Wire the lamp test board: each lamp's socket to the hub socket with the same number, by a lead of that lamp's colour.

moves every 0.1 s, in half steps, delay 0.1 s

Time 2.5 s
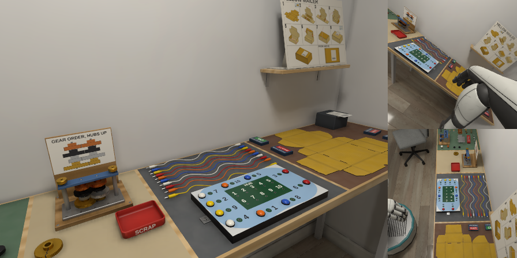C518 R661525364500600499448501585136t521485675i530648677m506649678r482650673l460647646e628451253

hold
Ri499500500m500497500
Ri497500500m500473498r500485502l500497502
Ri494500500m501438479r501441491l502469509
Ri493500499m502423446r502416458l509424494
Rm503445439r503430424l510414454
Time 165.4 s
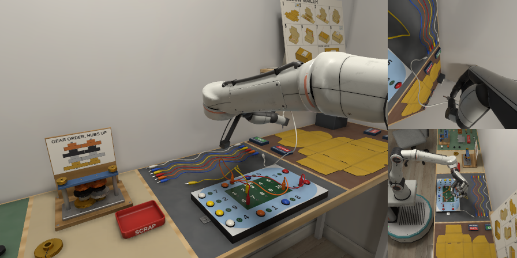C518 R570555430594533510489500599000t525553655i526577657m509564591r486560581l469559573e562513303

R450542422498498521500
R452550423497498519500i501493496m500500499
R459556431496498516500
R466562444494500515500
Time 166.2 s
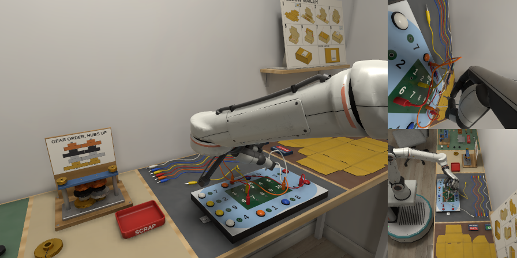C518 R554580407584553514484499599000t525553655i526577657m509564589r486561580l469559573e569510288

R502538501498500504500t500506497i501494497
R503524499i501493496
Rt500505497i501495497
Rt500503498i501497498m500499502r500500501l501500501
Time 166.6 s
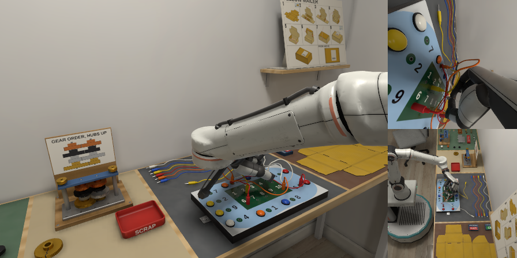C518 R554588407583554513484500599000t525553655i526577657m509564589r486561580l469559573e567510290

Rm500499503r500499502l501499502
Rm500499504r500499503l501499503
Rm500500503
hold
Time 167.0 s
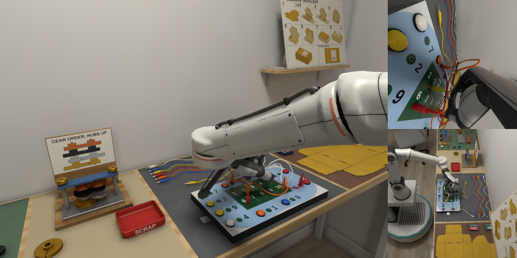C518 R554587407583554513484500599000t525553655i527577657m509563592r486560583l469558575e567510290

hold
Rm500500501r500499501l501500501
hold
R500500500
hold
R502500501
hold
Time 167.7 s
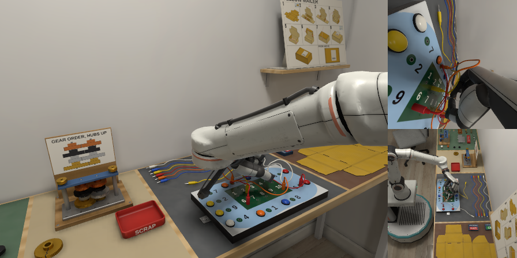C518 R554588407583554513484500599000t525553655i527577657m509563594r486559584l470558576e567510290

hold
R501504498503500499500
R500508500506500497500
R500510500507500495500
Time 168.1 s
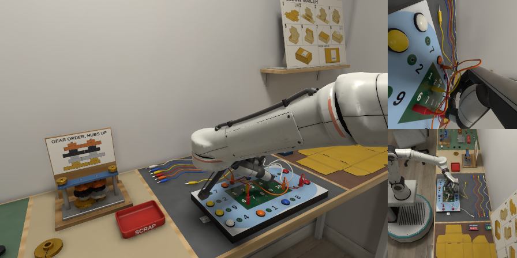C518 R554588408583553514484499599000t525553655i527577657m509563594r486559584l470558576e567510291

R501510498506500497500t500503499
R503510499
R503508499
R501508498
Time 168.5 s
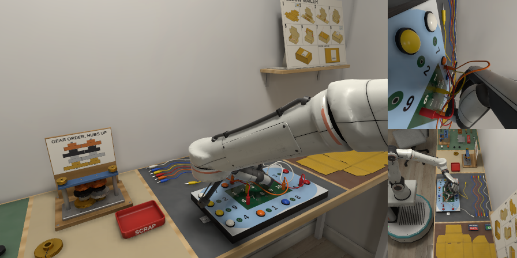C518 R554590408585551516484495599000t525553655i527577657m509563594r486559584l470558576e566510292

R500508500
R500504500
R498500499498500504500
R496500498
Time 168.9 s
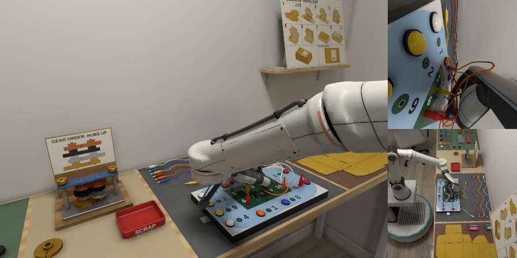C518 R554592408584551516484496599000t524553655i527577657m509563594r486559584l470558576e565511292

R496500498500500504500
hold
hold
hold
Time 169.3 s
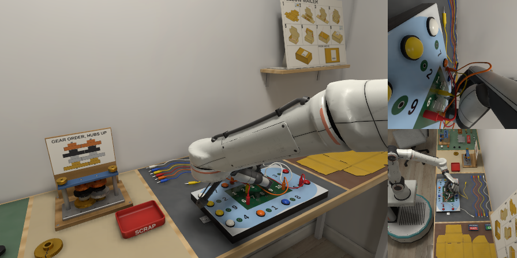C518 R553592408583553516484496599000t524553655i527577657m509563594r486559584l470558576e565510292

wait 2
R504500497507500504500t501505497i501495497
R503502495514500507500t501508497i501492496m500500499r499501498l500500499
R502506496511500506500t501508496m500500497r499501497l500501497
R503510499t502510496i502490495m500501496r500501497
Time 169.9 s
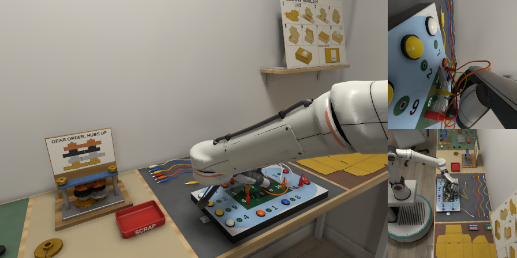C518 R553592407582555518485490598000t524553655i527577657m509563594r486559584l470558576e567510291

R502510501t502512495i502488494r500501497l500501498
R500510500t503513494i503487493
Rt503515493i503485491m500500499l500501499
R503504499t504516492i503484490r500501499
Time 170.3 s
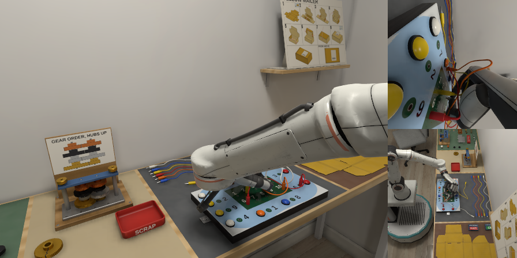C518 R553594407581555519485488598000t523554655i526577658m509564590r486560580l469559573e566510291

hold
Rt504516492
Rt504514493m500500499
Rt503513494i502485491
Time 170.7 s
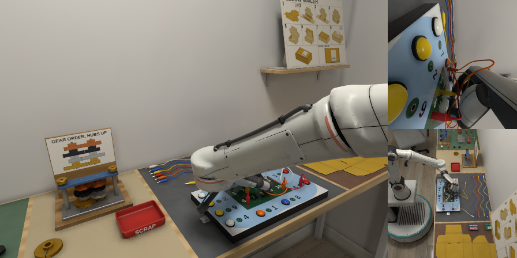C518 R553594407581555519485488598000t522554654i527577658m509564589r486561580l468560573e566510291

Rt503511494i502487492l501500499
Rt503510495i502489493r499501499
Ri502488493r499500499
Rt503507497i502493495m500500503r500499502l501499502
Rt502500499i500501497m500498510r500496508l501497506
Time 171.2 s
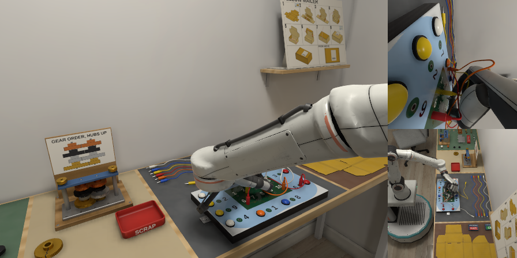C518 R553594407581555519485489598000t522554654i526577658m509564589r485561579l469560572e566510291

Rt502495500i499507499m500500510r500497512l502495509
Ri499508499m499499512r500498510l501497509
Rt501495501
Rt500498500i500502500m500499505r500500503l500500504
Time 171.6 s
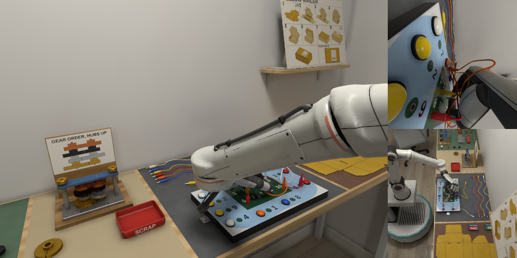C518 R554594407581555519485488598001t524550654i525583657m509563600r486557590l470555581e566510291

Rm500500502r500500502
Ri500499500
hold
R501496498m500500501
R504490500
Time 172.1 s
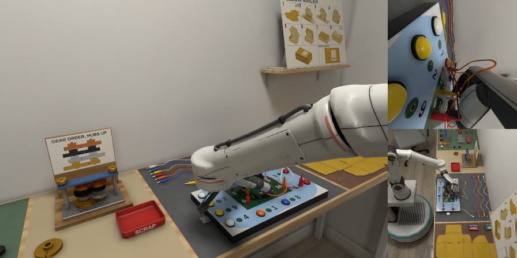C518 R554594407581555519485488598003t524548654i526585657m509562605r486557594l470555585e566510291

R508484502
R511484501501500503500
R509484500
hold
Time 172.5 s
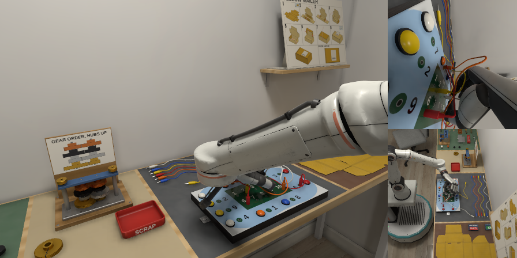C518 R555591407581556519485488598003t524548654i526585657m509561605r486557594l470555585e568510289

hold
hold
Rt500505500i500495500
hold
Ri500495500
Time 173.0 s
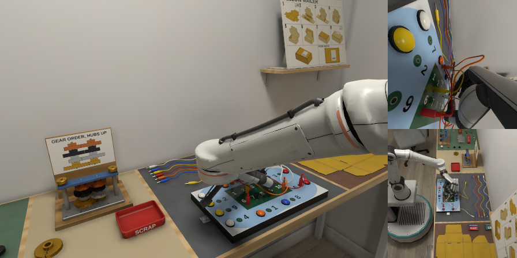C518 R555591408581556519485488598002t524549654i526584657m509561605r486557594l470555585e568510289

Rt500503500i501495500
Rt500503500i501495500
Rt500503500i501495500
Rt500501499i500498498l500501499
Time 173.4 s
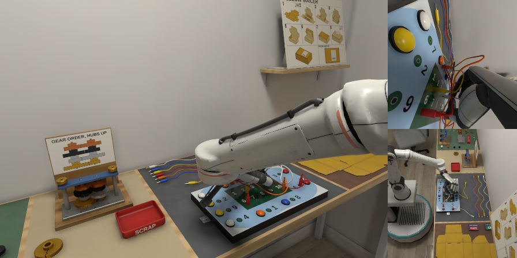C518 R555591407581556519485488598000t524554655i526578657m509561605r486557594l470555585e568510289

Rt501505496i501494495m500500496r500500496l501501497
Rt502512494i502488493m500499495l501501496
Ri502488494r500500496l501501496
R503500499m500500495r500500496l501501496
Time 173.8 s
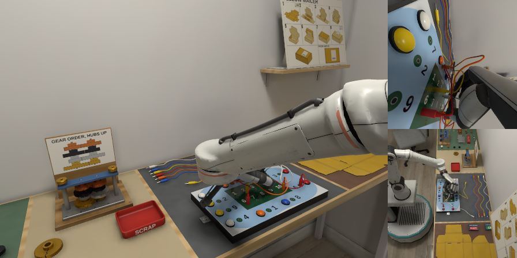C518 R555591407581556519485488598000t524555653i527577656m509561602r486557591l470556582e568510289

R503506499m500500495r500500496
R503512499r500501496l500501497
R503516499m500500496r500501496l500501497
R505518498m500500496r500501496l500501497
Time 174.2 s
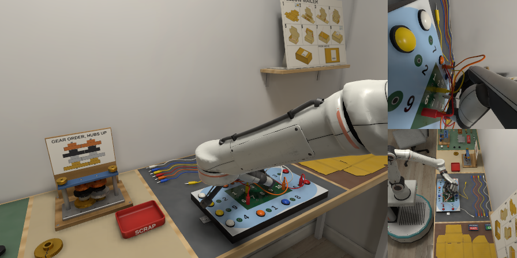C518 R555591408580556520485488598000t523555654i526576656m509561596r486558586l470557578e568510289

R506522497
R506522497498500499500m500501496r500501497l500501497
hold
Rm500502498r499502498l500501498
